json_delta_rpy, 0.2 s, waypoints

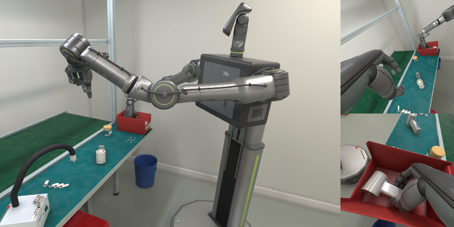R 305 -722 39, -43 7 -90, 73 61 -31, 32, tips 17 29 148, 27 79 149, 7 79 149, -12 51 67, -26 50 60. L 717 -166 479, -15 -18 -97, -1 98 -18, 42, tips 18 -26 147, 28 -86 149, 8 -86 149, -12 -48 78, -25 -47 71. Camera 829 779 731, -45 -82 -35, -88 46 7

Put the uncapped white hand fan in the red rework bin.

{"right": {"position": {"x": 0.2, "y": 0.2, "z": 0.3}, "grip": 0.16, "thumb": {"thumb_x": 1.0, "thumb_y": 9.0, "thumb_z": -2.0}, "index": {"index_x": 0.0, "index_y": -6.0, "index_z": -1.0}, "middle": {"middle_x": 0.0, "middle_y": -4.0, "middle_z": -1.0}, "ring": {"ring_x": -0.2, "ring_y": 0.3, "ring_z": -0.2}, "little": {"little_x": 0.7, "little_y": -0.4, "little_z": 0.2}}, "left": {"position": {"x": 0.2, "y": 0.1, "z": 0.3}, "rotation": {"roll": -0.1, "pitch": 0.2, "yaw": 0.0}, "thumb": {"thumb_x": 0.3, "thumb_y": 0.1, "thumb_z": -0.1}, "index": {"index_x": 0.0, "index_y": 0.6, "index_z": 0.0}, "middle": {"middle_x": 0.0, "middle_y": 0.1, "middle_z": 0.0}, "ring": {"ring_x": -0.1, "ring_y": -0.2, "ring_z": -0.1}, "little": {"little_x": 0.3, "little_y": 0.1, "little_z": -0.1}}}
